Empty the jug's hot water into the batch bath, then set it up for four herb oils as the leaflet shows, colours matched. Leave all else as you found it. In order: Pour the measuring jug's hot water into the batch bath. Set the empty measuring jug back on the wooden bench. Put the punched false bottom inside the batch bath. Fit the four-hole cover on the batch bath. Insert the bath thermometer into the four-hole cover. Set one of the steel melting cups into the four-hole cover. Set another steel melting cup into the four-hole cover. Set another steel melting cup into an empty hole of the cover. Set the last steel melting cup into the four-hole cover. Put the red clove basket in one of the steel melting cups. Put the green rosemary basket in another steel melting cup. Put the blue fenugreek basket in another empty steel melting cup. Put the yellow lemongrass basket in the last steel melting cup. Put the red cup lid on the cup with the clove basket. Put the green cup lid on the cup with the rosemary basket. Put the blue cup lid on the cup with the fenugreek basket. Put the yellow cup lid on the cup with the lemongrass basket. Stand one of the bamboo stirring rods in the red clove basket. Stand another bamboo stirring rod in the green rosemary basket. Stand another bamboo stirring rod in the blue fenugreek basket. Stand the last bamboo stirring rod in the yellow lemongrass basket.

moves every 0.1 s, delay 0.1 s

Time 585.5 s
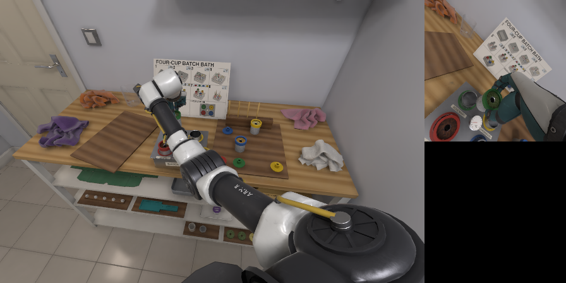C544 R463623415501600500490500600046t515515625i524577626m506577625r490542556l478542551e498596321 E463545

R489516499
R497511499500500500500
hold
hold
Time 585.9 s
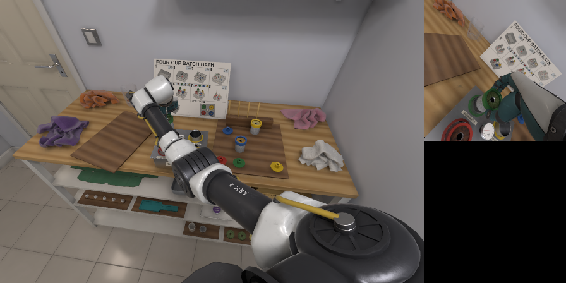C544 R456629415500600500487500599046t515515625i524577626m506577625r490542556l478542551e495593320 E463545

hold
hold
hold
hold
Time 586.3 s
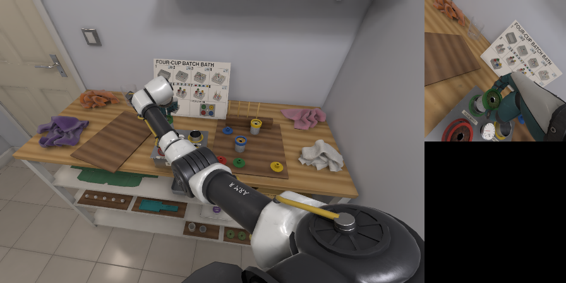C544 R456629415500600500487500599046t515515625i524577626m506577625r490542556l478542551e495593320 E463545

hold
hold
R501497498
hold
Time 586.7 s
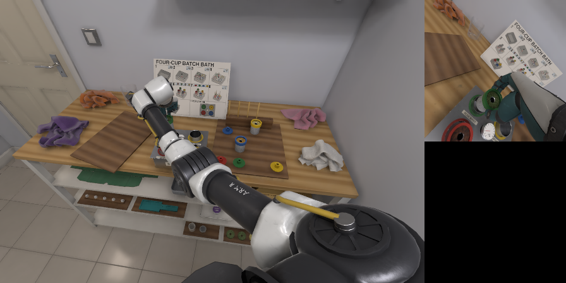C544 R456629415500600500487500599046t515515625i524577626m506577625r490542556l478542551e495594320 E463545

hold
hold
R501503499
R501508499501500501500
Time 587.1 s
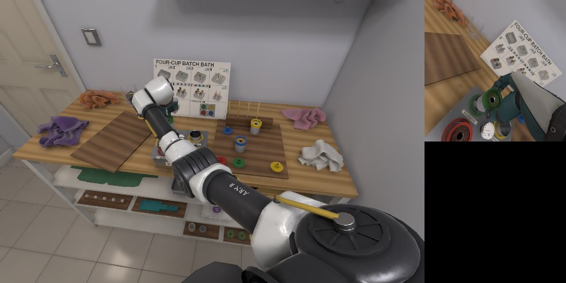C544 R456629415500600500488500599046t515515625i524577626m506577625r490542556l478542551e495594320 E463545

R502511499
R501510499
R500512499
R500517498
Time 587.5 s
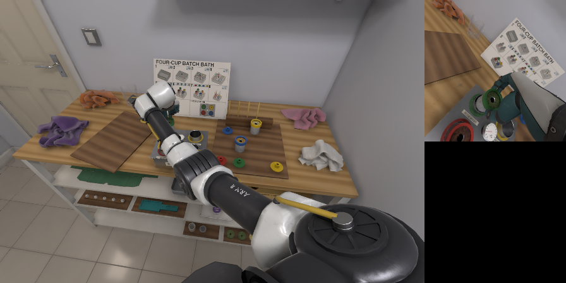C544 R457633416499600501488499599046t515515625i524577626m506577625r490542556l478542551e496595320 E463545

R500522498
R500524498
R500520498
R500514498
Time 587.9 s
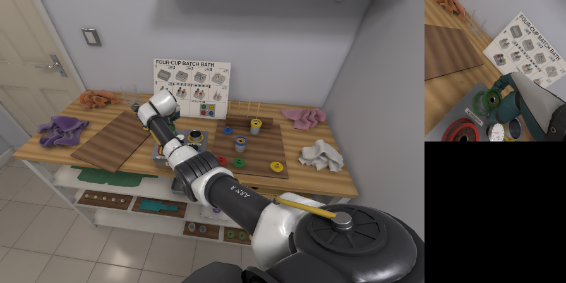C544 R457643416499600500488499599046t515515625i524577626m506577625r490542556l478542551e496596319 E463545

hold
hold
hold
R500499498
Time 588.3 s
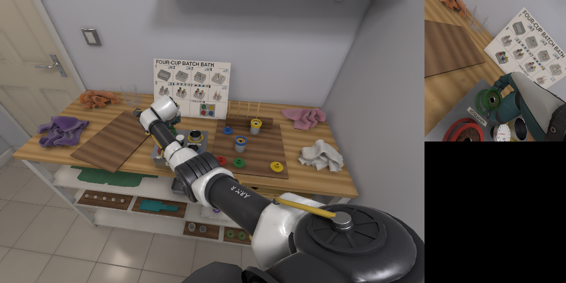C544 R457645416499600501488499599046t515515625i524577626m506577625r490542556l478542551e496597319 E463545

hold
hold
Rt500514498i500493499m500493498r500501500
Rt500505500i500498500m500498500
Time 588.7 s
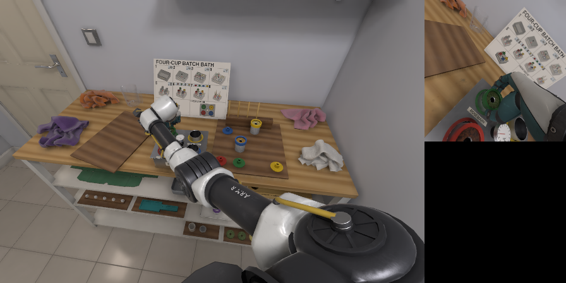C544 R457646416499600501487499599046t515515625i524577626m506577625r490542556l478542551e496597319 E463545

Rt500499500i500501500m500501500r500499500
Rt500497500i499503500m500503500r500499500
Rt500495500i500505500m500505500
Rt500490500i500511500m500511500r500499504l500498504
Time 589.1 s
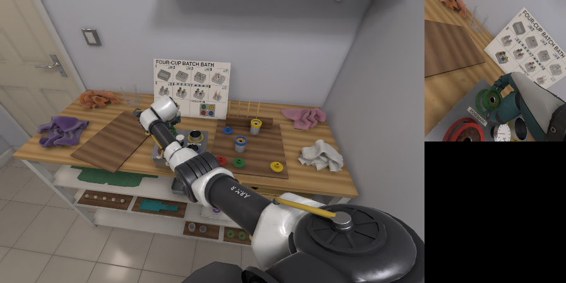C544 R457646416499600501488499599050t515513625i524578626m506578626r490542556l478542551e496597319 E463545

Rt500493500i500508500m500508500l500499503
Rt500496500r500499507l501498506
R500495498r500499505
R500482498t500501500r500500504l500500503
